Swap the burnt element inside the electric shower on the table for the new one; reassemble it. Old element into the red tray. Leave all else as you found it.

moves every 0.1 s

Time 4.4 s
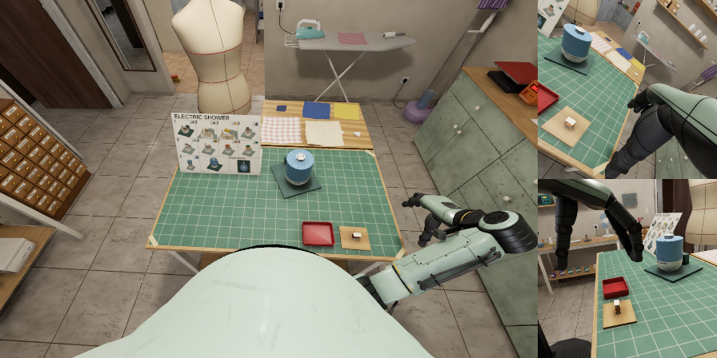C553 R622660327500600500504500600115t519487648i527625649m505626650r484626645e555644269

hold
Rm500498500
Ri497500500m500477498r500488501
Ri495500500m501448482r500451492
Ri493500499m502435455r502429465
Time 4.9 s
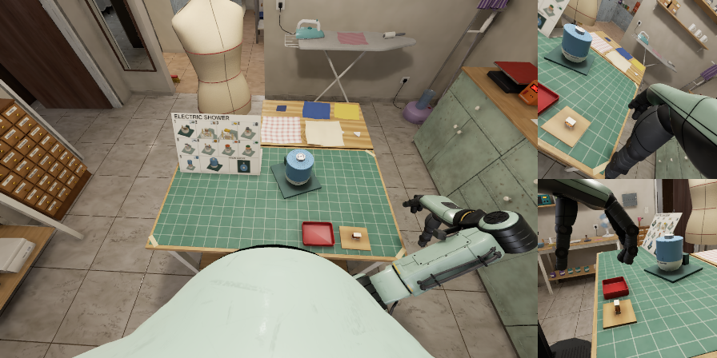C553 R622660327500600500504500600100t519487648i524625649m506588641r483594644e555644269

Rm502451449r503438437
Rm502478463r503470443
hold
Rm501498492r500500491
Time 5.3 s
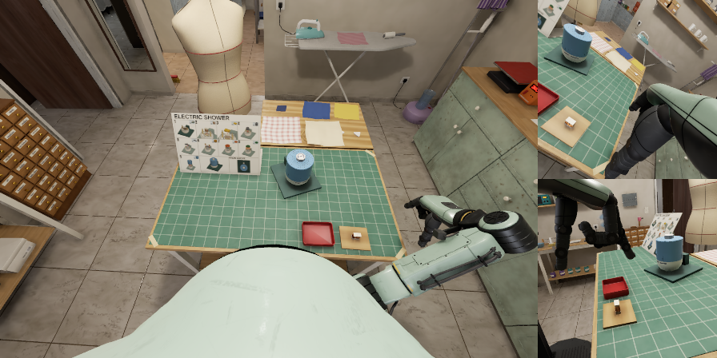C553 R622660327501600500504500600080t520487647i520621650m508553595r486548581e555644269

Ri499500500m500500494r500500498
R494500506500503500500t500503501i500497500
R485499514500507500500t500507501i500494500
R475499523500511500500t500510501i500491500
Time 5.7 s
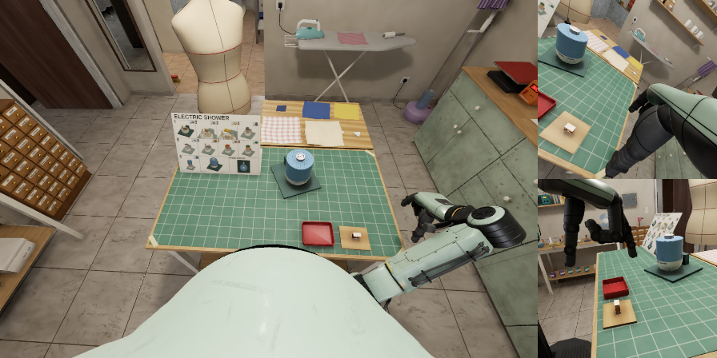C553 R617659332500600500511500599073t520492649i520615650m508553590r486548580e552645270

R467498532500514500500t500511501i500491500
R463499535500516500500t500511500i500490500
R463499536500517500500t500511500i500489500
R463498536500517499500t500510500i500489500
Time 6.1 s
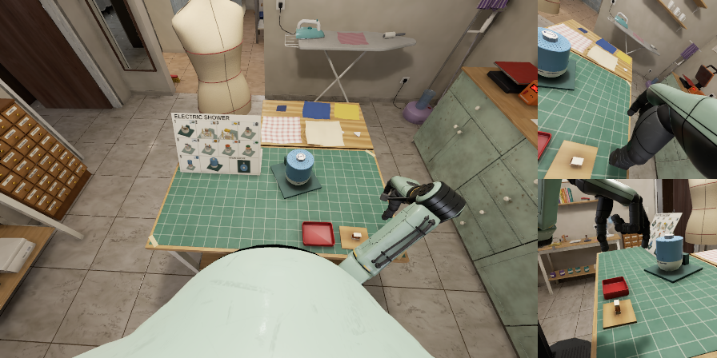C553 R601659347500600500536500593053t520506649i520602650m508553590r486548580e540650275

R463498535500517499500t500510500i500489500
R462499535501517500500t500510500i500496500
R462498536501516500500t500509500i500495500
R463498536500516500500t500504499i500493499m500500499r500500499
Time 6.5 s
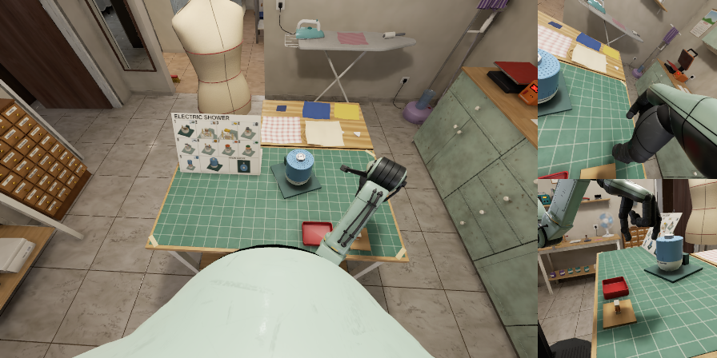C553 R584658363501600500559500581038t520517649i520594650m508553590r486548580e529652281

R464498536500517500500t501520497i503474495m500500497r500500497
R463499535500517500500t499500500i499500500m500499500r501500500
R463499535500516500500t500502500i500502501m500500501r500500501
R463498536501516500500t499493501i498514502
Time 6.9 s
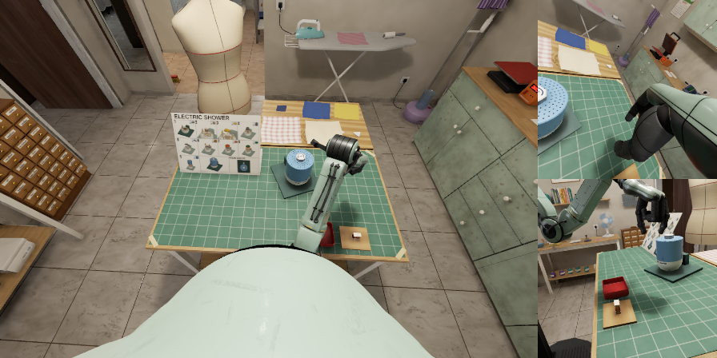C553 R568657379500600500578500563029t520522648i520588650m508552589r487548580e521651290

R463498536501517500500
R463498535500517500500t500498500
R463498535500517500500
R463498536500517500500
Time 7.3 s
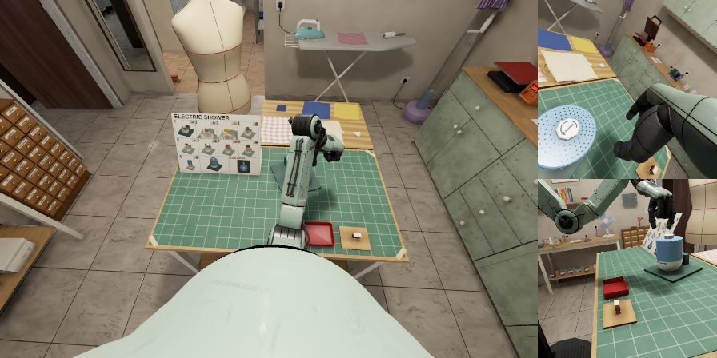C553 R551657394500600500592500539034t519520648i520593650m508553590r486548580e513645304

R463499536500516500500
R465499533500515500500
R469500528500513500500
R478505521501510500500
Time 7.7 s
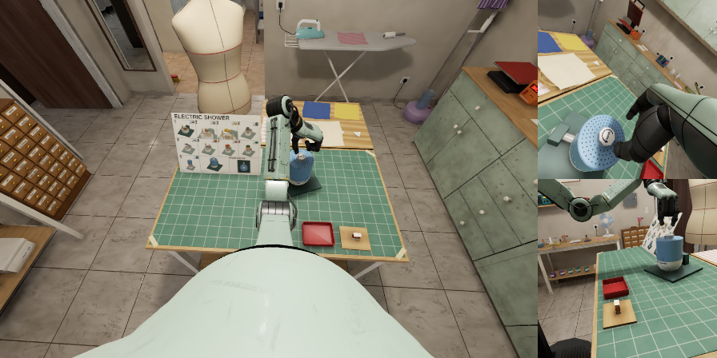C553 R537657408501600500598499518034t520520648i519593650m508553590r486548580e505634318

R489512511501505500500
R496511504500502500500
hold
hold
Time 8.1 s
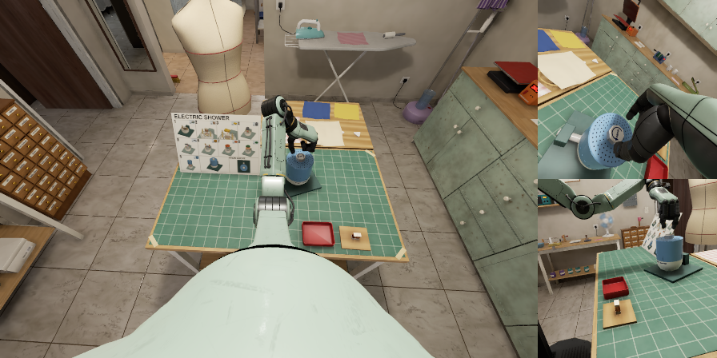C553 R535660410501600500599499514034t519520648i519593650m508553590r486548580e503632320

hold
R500502500500501500500
R501511500500506500500
R501520501501511501500
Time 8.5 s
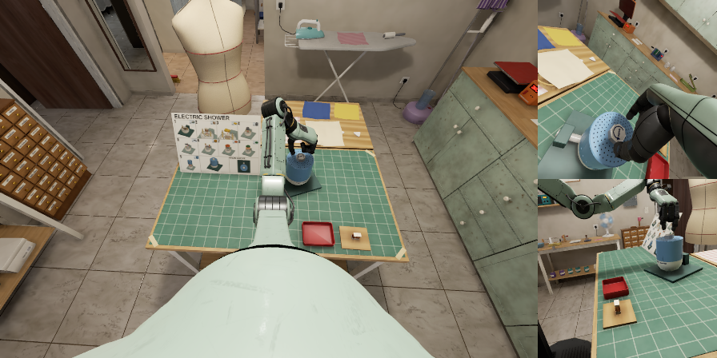C553 R535664410500600500600500508034t519520648i519593650m508553590r486548580e503631321

R501523501501510501500
R500519501500505500500
R500510500
hold
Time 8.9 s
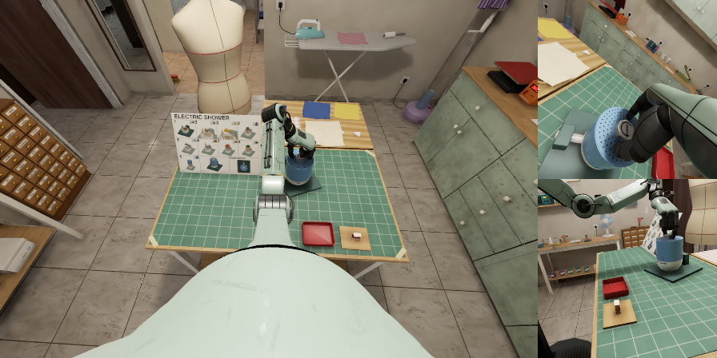C553 R535671410500600500600500501034t519520648i519593650m508553590r486548580e503631321

R500500499
hold
Rt500502500i500499500
Rt500506500i500495500
